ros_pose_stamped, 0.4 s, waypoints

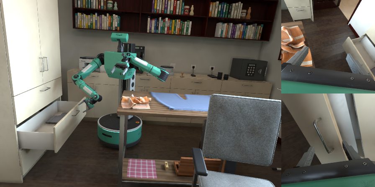R 532 -137 225, 36 -72 -59, 9 -61 79, 80. L 517 290 650, 77 0 -64, 0 -100 1, 109. Base. Camera 1874 1214 909, -86 -43 -26, -46 88 6
right_pose: {position: {x: 0.5324, y: -0.1365, z: 0.2253}, orientation: {x: 0.884, y: 0.122, z: 0.145, w: 0.427}}
right_gripper: {position: 0.0797}
left_pose: {position: {x: 0.5173, y: 0.2903, z: 0.6500}, orientation: {x: 0.905, y: 0.003, z: 0.425, w: 0.004}}
left_gripper: {position: 0.1089}
base: {forward: 0.0000, left: 0.0000, turn_left: 0.000}

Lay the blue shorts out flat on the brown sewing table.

right_pose: {position: {x: 0.5350, y: -0.1316, z: 0.2832}, orientation: {x: 0.935, y: -0.017, z: 0.113, w: 0.335}}
right_gripper: {position: 0.0902}
left_pose: {position: {x: 0.5170, y: 0.2903, z: 0.6504}, orientation: {x: 0.905, y: 0.003, z: 0.425, w: 0.003}}
base: {forward: 0.0001, left: 0.0001, turn_left: 0.000}
